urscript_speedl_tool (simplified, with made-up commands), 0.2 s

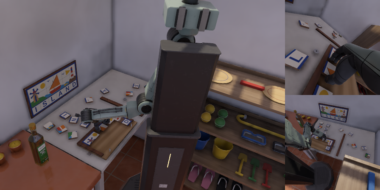R -186 1107 1140, 8 99 14, 48 -16 86, 63, tips 19 15 149, 31 96 150, 8 96 150, -14 51 69. Base. Camera 1145, 5 59 81, 100 -8 0

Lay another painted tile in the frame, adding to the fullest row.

speedl(in_tool([-0.001, 0.044, 0.000, -0.15, -0.01, -0.04]), a=5)
rq_move(115)
set_thumb([0.000, 0.000, 0.000])
set_index([0.000, 0.000, 0.000])
set_middle([0.000, 0.000, 0.000])
set_ring([0.003, -0.009, 0.024])
set_base([0.000, 0.000, 0.00])
